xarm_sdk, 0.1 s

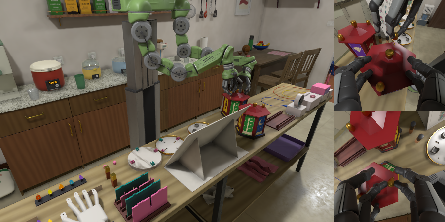R 522 133 204, 28 3 -96, -65 -73 -21, 42, tips 18 -39 146, 18 19 147, -18 18 148, -18 -12 147. L 520 250 180, 5 -82 -57, -100 -6 0, 80, tips 19 48 147, 18 -48 146, -18 -48 147, -18 48 146. Base. Camera 929 -1106 709, -53 71 -46, 80 60 0
right.set_servo_cartesian([521.8, 133.1, 203.7, -167.5, -10.5, -43.8])
right.set_gripper_position(286)
right.move_thumb(18.4, -38.9, 146.5)
right.move_index(18.4, 19.5, 146.6)
right.move_middle(-18.4, 17.5, 147.8)
right.move_ring(-18.4, -11.7, 146.9)
left.set_servo_cartesian([520.2, 250.2, 180.2, -179.6, -55.1, -86.8])
left.set_gripper_position(537)
left.move_thumb(18.9, 48.1, 146.9)
left.move_index(18.4, -47.6, 146.5)
left.move_middle(-18.4, -48.0, 146.9)
left.move_ring(-18.4, 48.0, 146.2)
base.move(0.0, 0.0, 0.0)

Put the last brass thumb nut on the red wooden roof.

right.set_servo_cartesian([523.0, 134.1, 203.0, -167.6, -10.4, -43.8])
right.move_index(18.4, 19.5, 146.0)
right.move_middle(-18.4, 5.8, 143.4)
right.move_ring(-18.4, 0.0, 142.4)
left.set_servo_cartesian([519.7, 250.4, 176.2, -179.7, -55.1, -86.8])
left.set_gripper_position(538)
left.move_thumb(18.8, 48.4, 146.9)
left.move_index(18.4, -48.1, 146.4)
left.move_middle(-18.4, -48.2, 145.9)
left.move_ring(-18.4, 48.0, 146.5)
